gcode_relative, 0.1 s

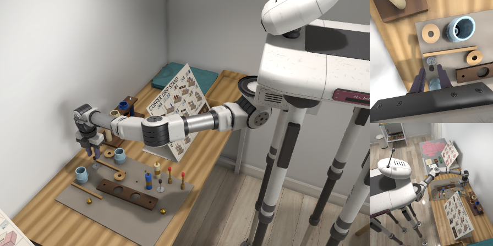R 867 108 81, -1 0 -100, -99 13 0, 29. Base. Camera 217 1004 1126, 20 -74 -64, -96 -28 1

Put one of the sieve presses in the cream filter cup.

G91 G1 X0.6 Y0.0 Z-4.1
